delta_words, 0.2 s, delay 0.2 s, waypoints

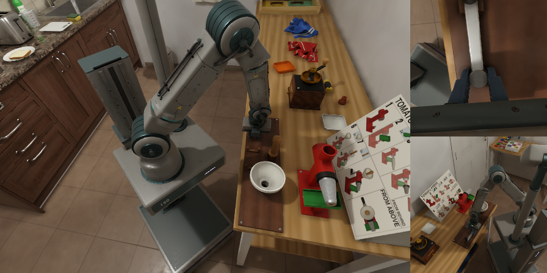R 167 747 620, 4 98 22, 98 0 -19, 25. Base. Camera 1571, -6 76 64, 100 8 0

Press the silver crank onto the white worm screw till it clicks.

R up 30 tipaway 0 close 25 B500500500
